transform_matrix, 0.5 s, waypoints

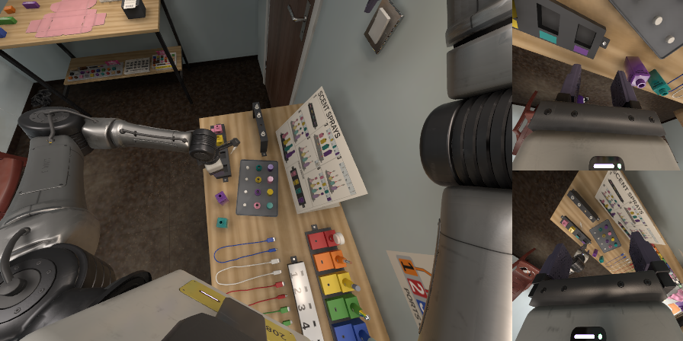R 640 44 591, 22 10 -97, 0 -99 -10, 94. L 380 265 134, 1 0 -100, -68 -74 0, 50. Base. Head 24 69. Camera 211 22 750, 33 15 -93, 40 -91 0
right matrix: 0.976 -0.001 0.219 0.640 -0.023 -0.995 0.097 0.044 0.218 -0.100 -0.971 0.591; gripper: 0.094
left matrix: 0.736 -0.677 0.006 0.380 -0.677 -0.736 -0.002 0.265 0.006 -0.003 -1.000 0.134; gripper: 0.050
base: 0.000 0.000 0.000
head: 0.415 1.201

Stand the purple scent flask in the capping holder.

right matrix: 0.976 -0.002 0.220 0.640 -0.023 -0.995 0.097 0.044 0.219 -0.100 -0.971 0.591
left matrix: 0.816 -0.578 0.001 0.294 -0.578 -0.816 -0.004 0.214 0.003 0.002 -1.000 0.132
